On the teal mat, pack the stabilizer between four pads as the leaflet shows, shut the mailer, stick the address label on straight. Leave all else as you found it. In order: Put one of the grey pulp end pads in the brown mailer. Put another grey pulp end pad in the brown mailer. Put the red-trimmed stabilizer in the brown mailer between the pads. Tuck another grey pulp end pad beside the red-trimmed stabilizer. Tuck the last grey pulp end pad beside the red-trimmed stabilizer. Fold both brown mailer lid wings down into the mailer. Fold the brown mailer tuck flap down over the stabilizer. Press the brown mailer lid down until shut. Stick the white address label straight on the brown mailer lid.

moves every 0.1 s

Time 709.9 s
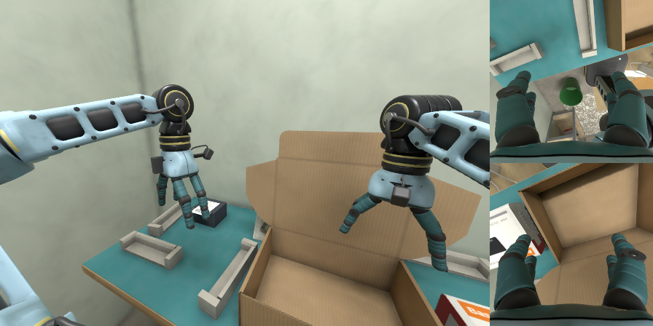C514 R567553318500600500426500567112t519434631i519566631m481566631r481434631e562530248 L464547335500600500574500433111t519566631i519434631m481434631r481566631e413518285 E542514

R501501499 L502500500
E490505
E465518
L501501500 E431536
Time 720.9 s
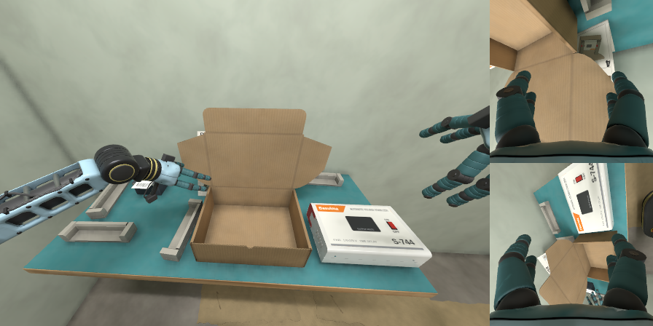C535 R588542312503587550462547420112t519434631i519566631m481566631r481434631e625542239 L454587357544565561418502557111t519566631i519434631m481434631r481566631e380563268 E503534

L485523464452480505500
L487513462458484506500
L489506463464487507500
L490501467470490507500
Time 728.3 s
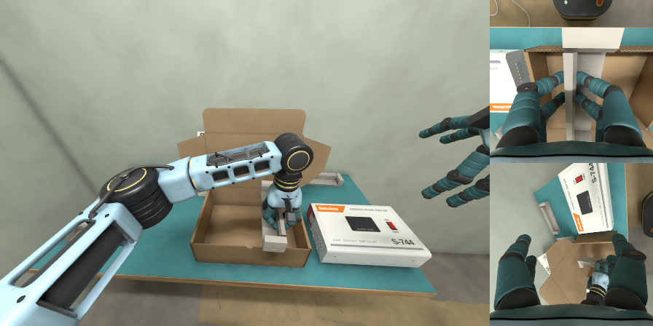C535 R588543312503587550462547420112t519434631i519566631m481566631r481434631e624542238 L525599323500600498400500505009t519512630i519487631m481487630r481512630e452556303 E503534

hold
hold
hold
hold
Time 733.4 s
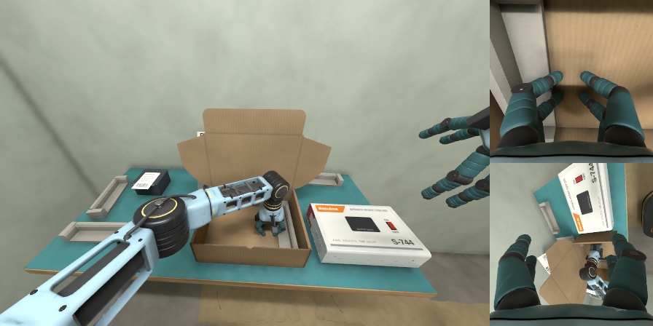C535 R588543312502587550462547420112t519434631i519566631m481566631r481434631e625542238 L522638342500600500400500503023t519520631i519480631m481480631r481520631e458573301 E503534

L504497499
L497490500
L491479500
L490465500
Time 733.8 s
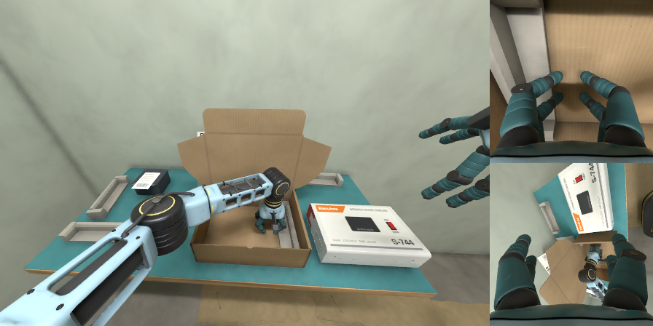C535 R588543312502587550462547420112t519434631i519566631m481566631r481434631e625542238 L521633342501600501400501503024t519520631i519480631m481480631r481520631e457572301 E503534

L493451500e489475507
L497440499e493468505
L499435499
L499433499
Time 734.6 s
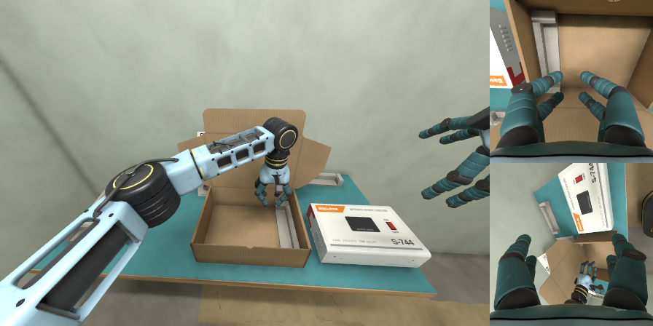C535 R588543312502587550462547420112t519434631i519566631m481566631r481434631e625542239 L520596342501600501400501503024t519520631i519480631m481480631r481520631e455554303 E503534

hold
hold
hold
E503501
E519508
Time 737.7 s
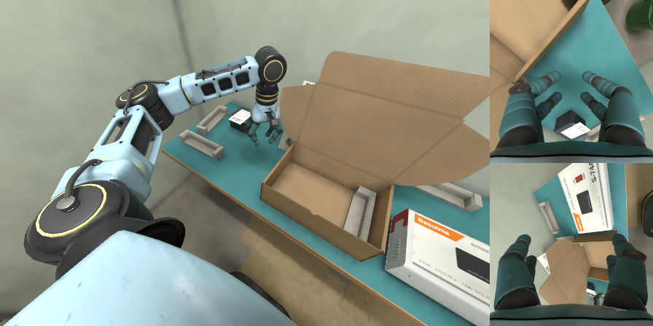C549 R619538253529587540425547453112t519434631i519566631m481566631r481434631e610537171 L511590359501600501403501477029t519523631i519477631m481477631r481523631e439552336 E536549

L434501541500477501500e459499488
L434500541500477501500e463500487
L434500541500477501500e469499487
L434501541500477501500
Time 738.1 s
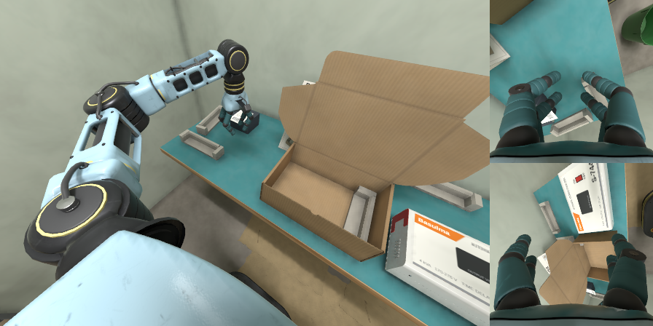C549 R619538253529587541425547453112t519434631i519566631m481566631r481434631e610537171 L491590372501600500411501454029t519523631i519477631m481477631r481523631e426552332 E536549

L435501541500477501500
L435501541500477501500
L435502541501477501500
L437505539501478501500
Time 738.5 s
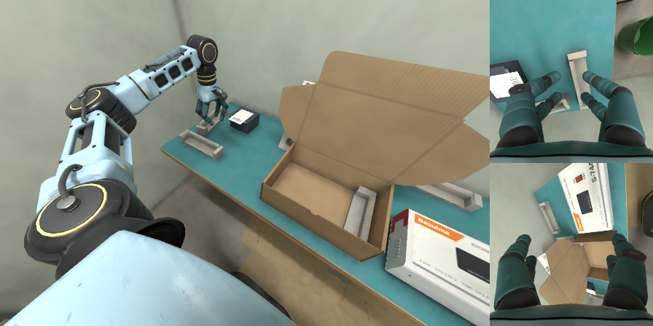C549 R619538253529587540425547453112t519434631i519566631m481566631r481434631e610537171 L465590388500600500430500429029t519523631i519477631m481477631r481523631e420552329 E536549

L447516533501481501500
L459529525501486501500
L476547515501491501500
L488558507
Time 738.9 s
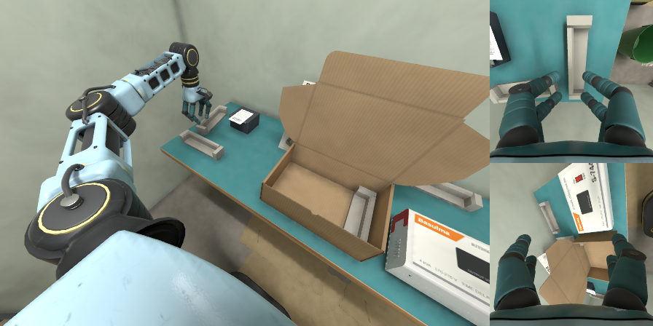C549 R619538253529587540425547453112t519434631i519566631m481566631r481434631e610537171 L450599398500600499444499417029t519523631i519477631m481477631r481523631e420554329 E536549

L496546502
hold
L500508499
L500502499
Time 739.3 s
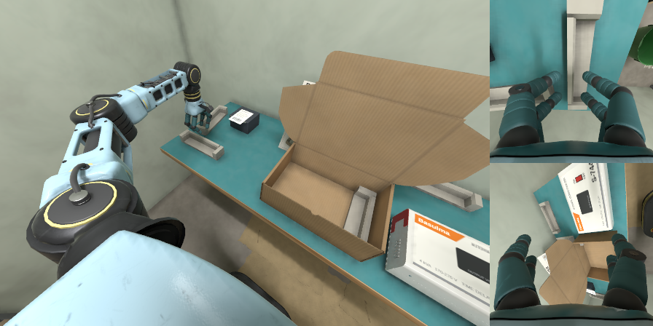C549 R619538253529587540425547453112t519434631i519566631m481566631r481434631e610537171 L449610399499600500445500416029t519523631i519477631m481477631r481523631e419557328 E536549

hold
hold
L500517500500501499500e500500500
L500532500
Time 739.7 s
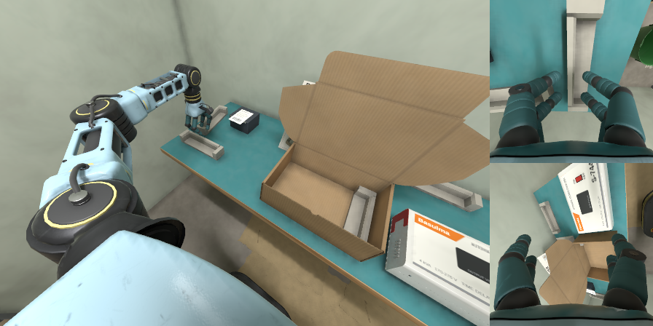C549 R619538253529587540425547453112t519434631i519566631m481566631r481434631e610537172 L449614399500600500445500417029t519523631i519477631m481477631r481523631e419557328 E536549

L500539500
L500538500
L500533499
L500528499
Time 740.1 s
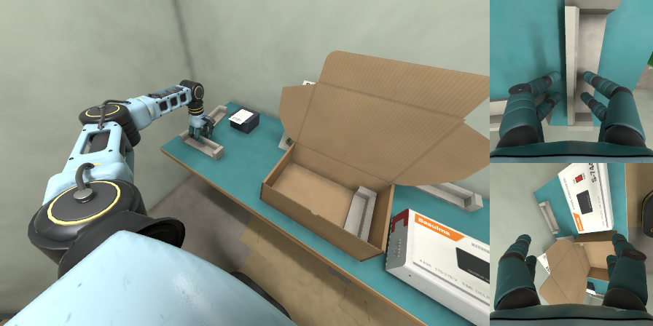C549 R619538253529587540425547453112t519434631i519566631m481566631r481434631e610537171 L449625399500600500445500417029t519523631i519477631m481477631r481523631e421560329 E536549

L499518499
hold
hold
hold
hold
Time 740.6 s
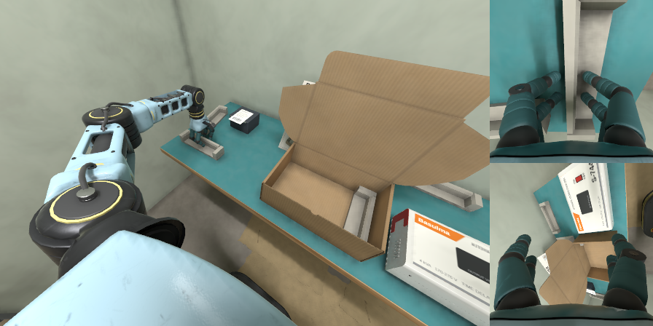C549 R619538253529587540425547453112t519434631i519566631m481566631r481434631e610537171 L449630399500600500445500417029t519523631i519477631m481477631r481523631e421561329 E536549

Lt500496500i500504500m500505500r500495500
hold
Lt500496500i500504500
Lt500496500i500504500m500505500r500495500
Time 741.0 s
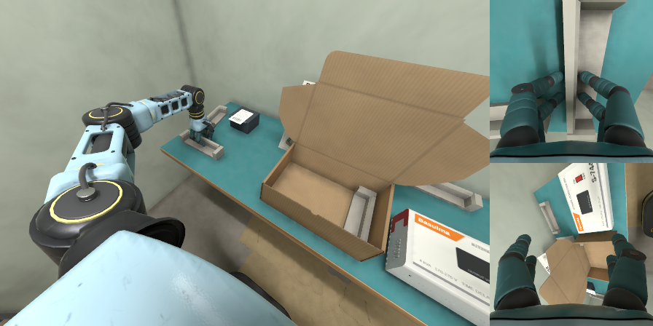C549 R619538253529587540425547453112t519434631i519566631m481566631r481434631e610537171 L449630399500600500445500417022t519519631i519481631m481482631r481519631e421561329 E536549

Lt500496500i500504500m500505500r500495500
Lt500496500i500504500m500505500r500495500
Lt500496500i500504500m500505500r500495500
Lt500496500i500504500m500502500r500495500
Lt500496500i500504500m500499500r500501500
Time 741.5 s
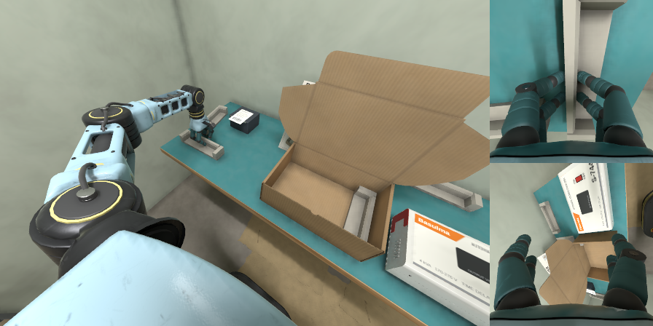C549 R619538253529587540425547453112t519434631i519566631m481566631r481434631e610537172 L449629399500600500445500417012t519514631i519485631m481485632r481514632e421561329 E536549

Lt500498499i500504499m500506498r500495498
Lt500493496i500513494m500516493r500485493
Lt500487493i500521489m500524488r500477488
L500491499t500486493i500523488m500525487r500476487
L500473499m500524488r500476488
L500456500i500521489
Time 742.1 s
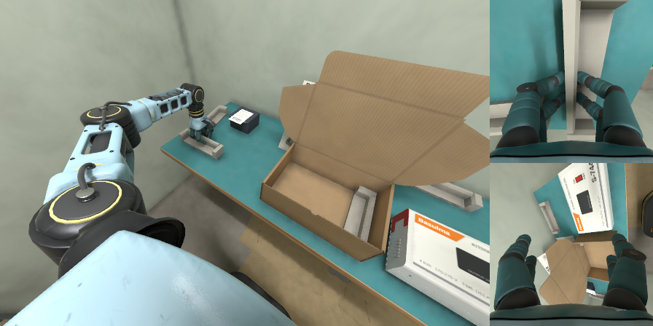C549 R619538253529587540425547453112t519434631i519566631m481566631r481434631e610537171 L449626399500600500445500417009t519513630i519487630m481487631r481513630e420560328 E536549

L500445500
L501440499
L503438497
L510443491500497500500
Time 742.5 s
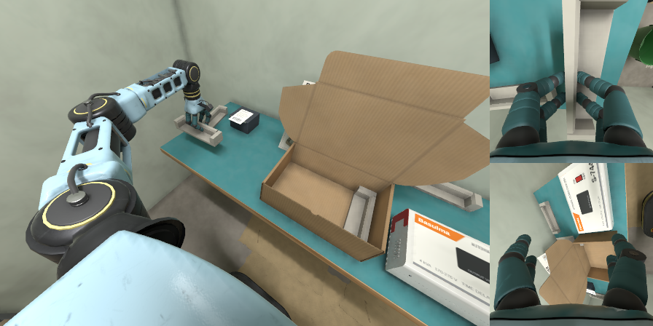C549 R619538253529587540425547453112t519434631i519566631m481566631r481434631e610537171 L450606399501600501445501417009t519513630i519487630m481487631r481513630e419555328 E536549

L520454483500490500500
L533469474500483500500e498492500
L546484465499477500500e499495501
L554494459499473500500e502498502
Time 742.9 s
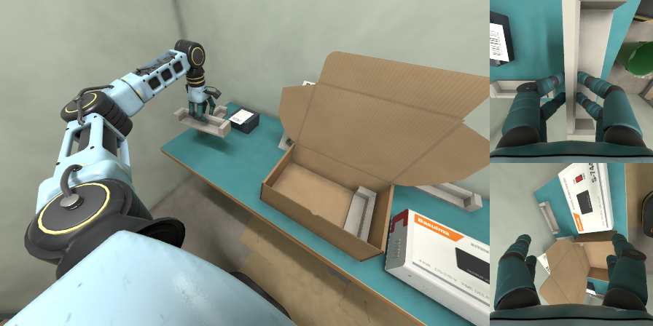C549 R619538253529587540425547453112t519434631i519566631m481566631r481434631e611537171 L460594391500600501459501409009t519513630i519487630m481487631r481513630e418553328 E536549

L558500456499471500500e506501504
L560501454499470499500e509502506
L560502454499470499500e515502508
L560502454499471499500e520501511
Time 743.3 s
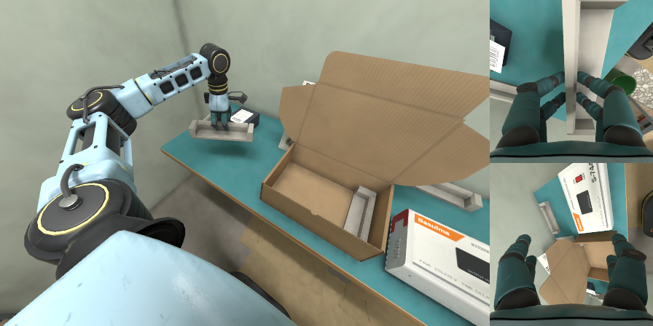C549 R619538253529587540425547453112t519434631i519566631m481566631r481434631e610537171 L477593378500600501489501401009t519513630i519487630m481487631r481513630e421553329 E536549

L560502454499471499500e526501512
L560502453499471499500e531501513
L560502453500470499500e536500514
L560502453500471499500
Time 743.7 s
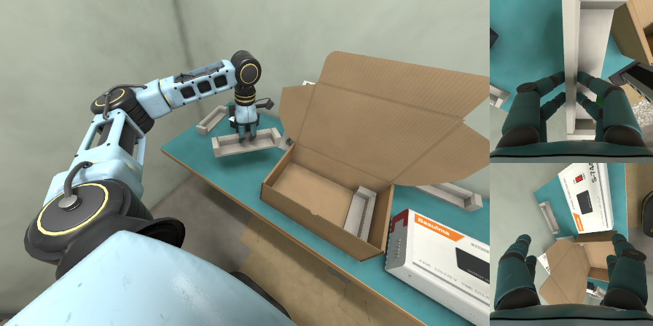C549 R619538253529587540425547453112t519434631i519566631m481566631r481434631e610537171 L501594361499600501529501404009t519512630i519487630m481487631r481513630e431553334 E536549

L560502454500471499500
L560502454499471499500
L560502454499471499500
L559501454499471499500
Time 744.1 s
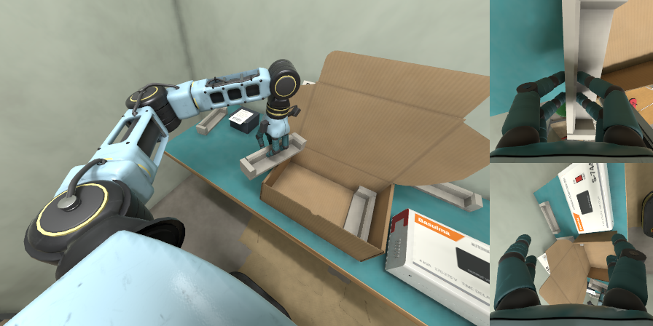C549 R619538253529587540425547453112t519434631i519566631m481566631r481434631e610537172 L522594345499600501560501420009t519512630i519487630m481487631r481513630e448554338 E536549

L559501454500471499500e558497499
L548501462500476499500
L529501476500485499500
hold
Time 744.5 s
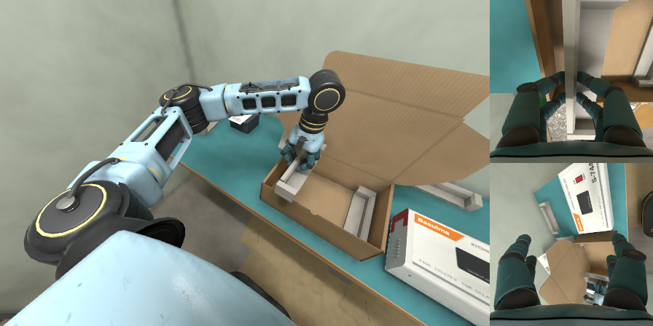C549 R619538253529587540425547453112t519434631i519566631m481566631r481434631e610537172 L539594333499600501581501441009t519512630i519487630m481487631r481513630e464553337 E536549

hold
hold
hold
Lt500488495i500522489 E498500
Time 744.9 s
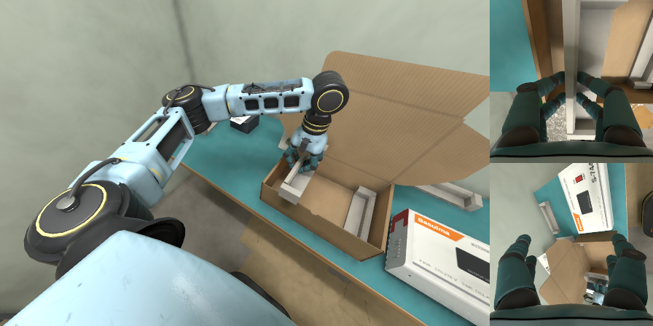C549 R619538253529587540425547453112t519434631i519566631m481566631r481434631e610537172 L540595332500600500581500442009t519513630i519487630m481487631r481513630e465553337 E536549

E481501
E452503
E419506
E396507
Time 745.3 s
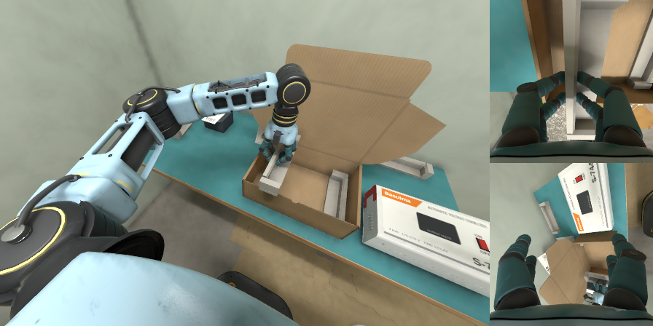C550 R611537280519587546437547438112t519434631i519566631m481566631r481434631e621537198 L517594339500600500592500462009t519513630i519487630m481487631r481513630e442553327 E523550

E392508
E408507
E440504
hold
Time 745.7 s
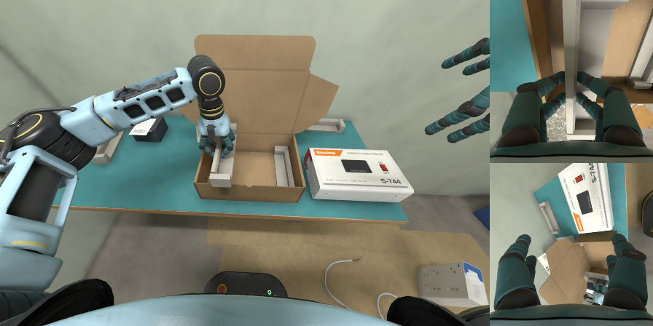C551 R586537318501587550464547419112t519434631i519566631m481566631r481434631e625536245 L476594338500600500600500498009t519513630i519487630m481487631r481513630e412552300 E502551

hold
hold
hold
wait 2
L500505507
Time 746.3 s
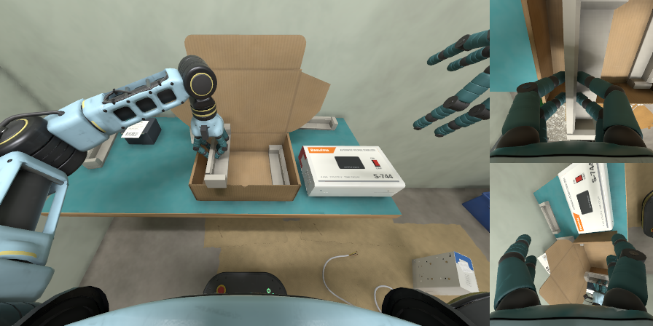C552 R584537320500587550466547418112t519434631i519566631m481566631r481434631e624536248 L474594337500600500600500500009t519513630i519487630m481487631r481513630e410552298 E500551

L499509515499500499500
L499512520
L499513520499501499500
L500515515500501499500
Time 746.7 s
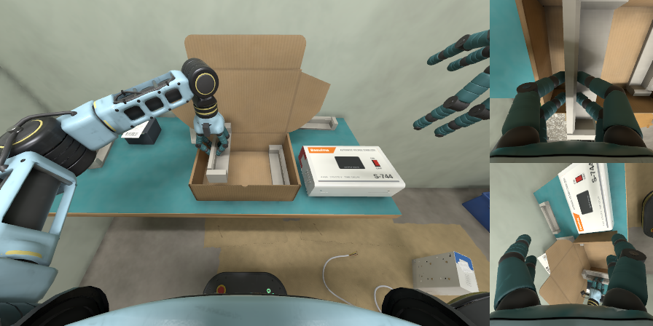C552 R584537320500587550466547418112t519434631i519566631m481566631r481434631e624536248 L474598344501600498600499500009t519513630i519487630m481487631r481513630e413554299 E500551

L500519508
L500523503
L499528500
L499538499
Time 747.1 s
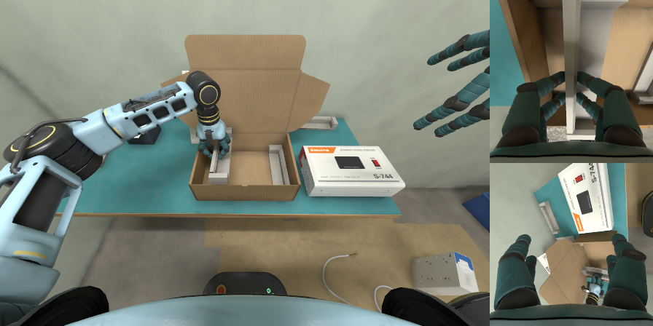C552 R584537319500587550466547418112t519434631i519566631m481566631r481434631e624536248 L474606346501600498600499499009t519513630i519487630m481487631r481513630e414557299 E500551

L499546499
L500549499e500519497
L500546499e502517498
L499538499e501513498
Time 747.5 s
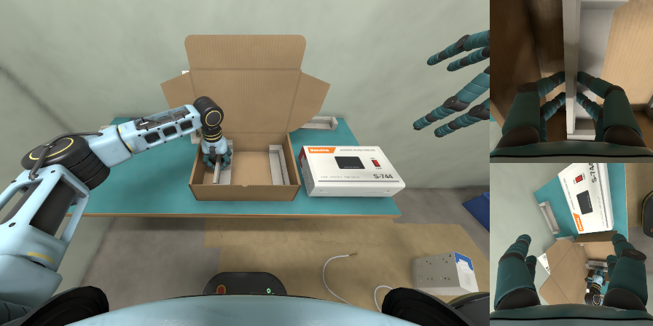C552 R584537319500587550466547418112t519434631i519566631m481566631r481434631e624536248 L474621346501600498600499499009t519513630i519487630m481487631r481513630e414564299 E500551

L499529498e500509498
L499517499e500505499
L500508499e500503499
hold
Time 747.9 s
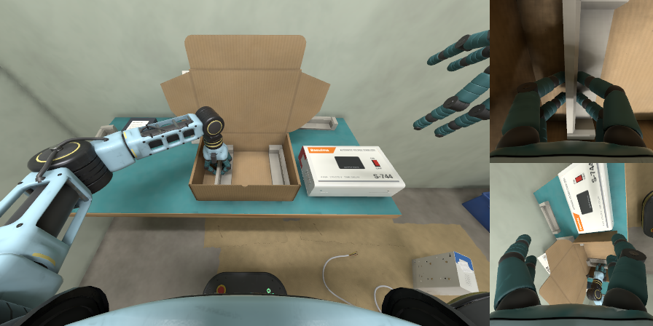C552 R584537319500587550466547418112t519434631i519566631m481566631r481434631e624536248 L474628346501600499600499499009t519513630i519487630m481487631r481513630e414566298 E500551

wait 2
Lt500491497i500517492m500518492r500482492
Lt500497499i500506498m500506498r500494498
Lt500501500i500499500m500499500r500501500
Lt500503500i500497500m500497500r500503500
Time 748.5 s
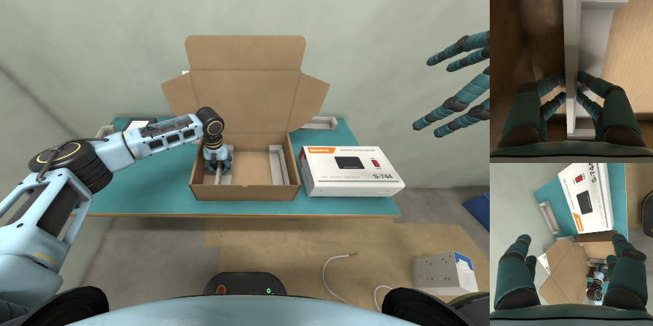C551 R584537320500587550466547418112t519434631i519566631m481566631r481434631e624537248 L474629346501600499600499499011t519514630i519486630m481486631r481514631e414567298 E500551

Lt500504500i500496500m500496500r500504500
hold
Lt500501500i500497500m500496500r500503500
Lt500502500i500497500r500503500
L499498499t500502501
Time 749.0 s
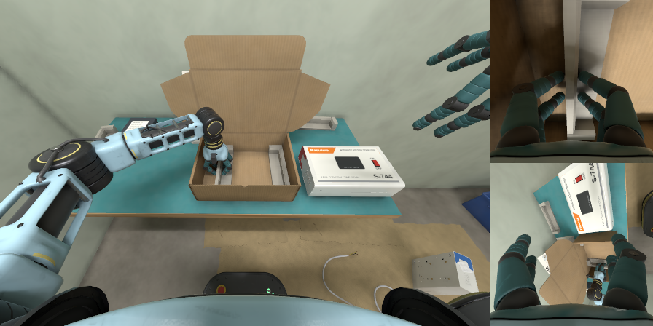C552 R584537320500587550466547418112t519434631i519566631m481566631r481434631e624536248 L474629346501600499600499499019t519517630i519482630m481482631r481518631e414567298 E500551

L499487499i500498501m500498500
L501475499t500502501r500501500
L510473499
L521479499
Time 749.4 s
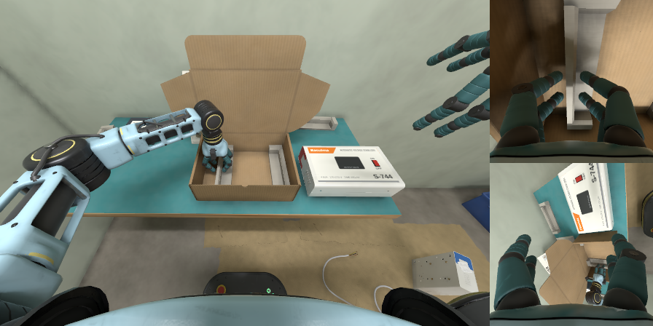C551 R584537319500587550466547418112t519434631i519566631m481566631r481434631e624537248 L475622346501600499600499499023t519520631i519480631m481480631r481520631e414564299 E500551

L535490500
L544498500501501501500
L546506499
L541512498
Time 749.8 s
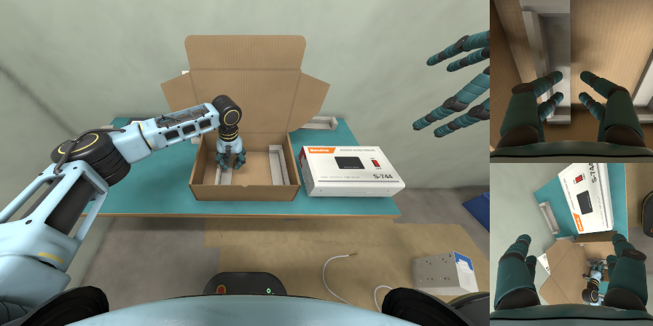C552 R584537320500587550466547418112t519434631i519566631m481566631r481434631e624536248 L486620346500600499600500499024t519520631i519480631m481480631r481520631e426564302 E500551

L527523498e525507503
L511532499501500500500
L496531500
L485524499
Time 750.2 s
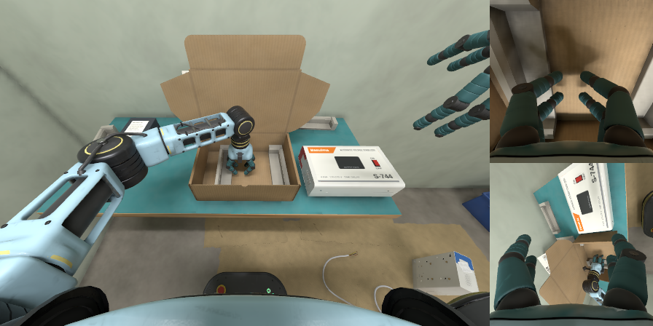C552 R584537320500587550466547418112t519434631i519566631m481566631r481434631e624536248 L494629346500600499600500498024t519520631i519480631m481480631r481520631e432567303 E500551

L477513499
L472506499
L471502499
L473501499
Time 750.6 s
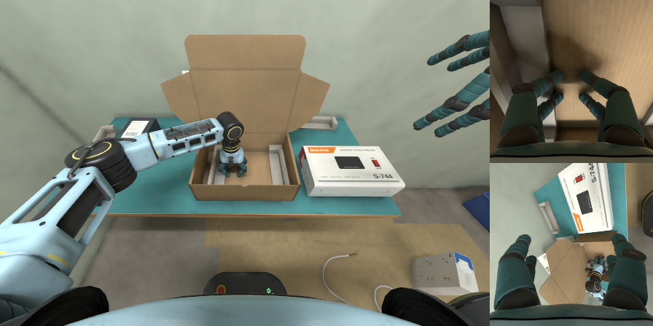C552 R584537319500587550466547418112t519434631i519566631m481566631r481434631e624536248 L486632346500600500600500498023t519520631i519480631m481480631r481520631e425569301 E500551

L479501499
L485500500
L493498500
L499494500
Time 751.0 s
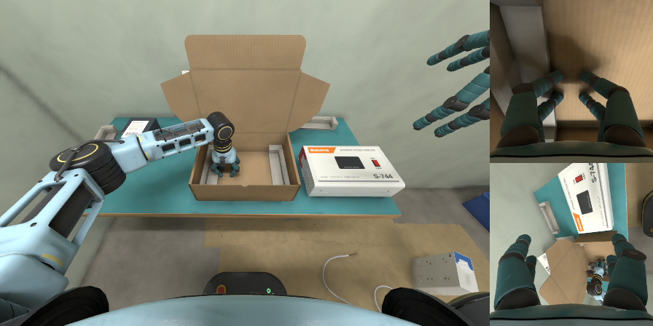C552 R584537320500587550466547418112t519434631i519566631m481566631r481434631e624536248 L480632346500600500600500498023t519520631i519480631m481480631r481520631e420569300 E500551

L505484499e502489503
L509472499
L507457499
L504445499
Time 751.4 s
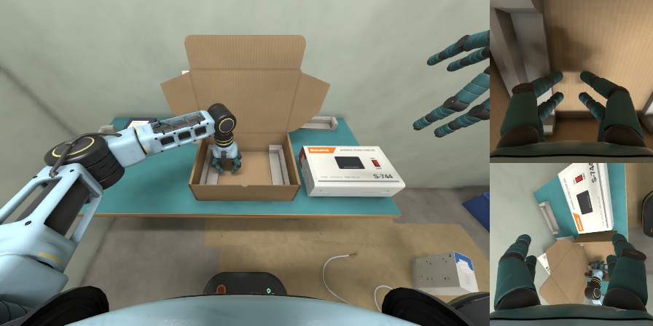C552 R584537319500587550466547418112t519434631i519566631m481566631r481434631e624536248 L482624346500600500600500498023t519520631i519480631m481480631r481520631e421564301 E500551

L501437499
L500435499
L500434499
Re500500500 L500438499e505470502
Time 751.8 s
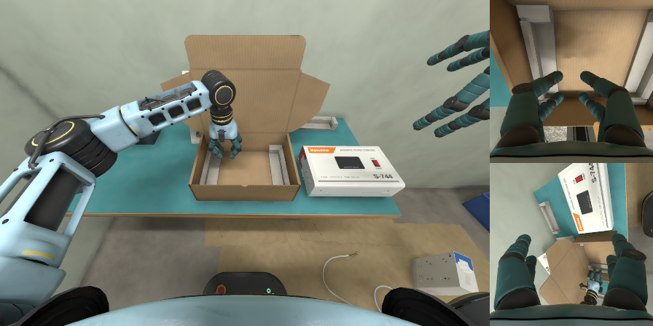C552 R584537319500587550466547418112t519434631i519566631m481566631r481434631e624536248 L483604346500600500600500498023t519520631i519480631m481480631r481520631e421556302 E500551

L500456499
hold
hold
L499499499
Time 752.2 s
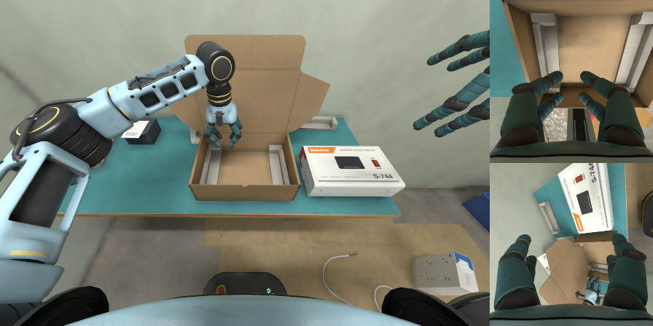C552 R584537320500587550466547418112t519434631i519566631m481566631r481434631e624536248 L483590346500600500600500498023t519520631i519480631m481480631r481520631e422550302 E500551

hold
hold
hold
L478497492503513504500
L457493486505526507500
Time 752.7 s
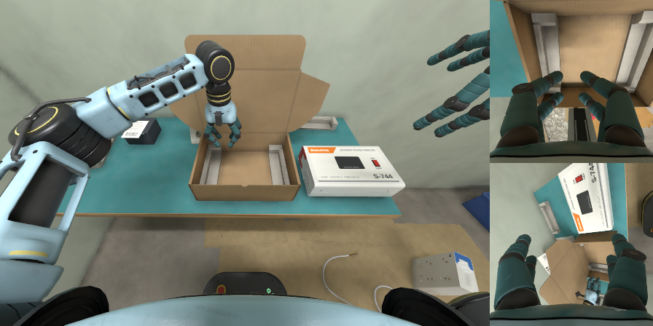C552 R584537319500587550466547418112t519434631i519566631m481566631r481434631e624536247 L481590345499600501600501495023t519520631i519480631m481480631r481520631e420549302 E500551

L441490481507535509500
L437490479507537510500
L436490479507538511500
L436490479506538511500e446494461
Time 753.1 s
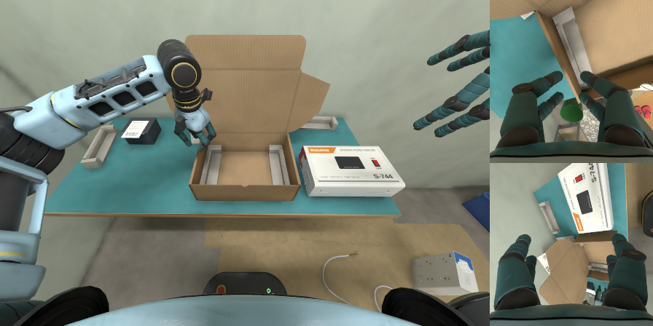C551 R584537319500587550466547418112t519434631i519566631m481566631r481434631e624536248 L463587340492599511591512459023t519520631i519480631m481480631r481520631e402549293 E500551

L436489479506538511500
L436489478506538511500
L436489478506539512500
L435490478507539512500
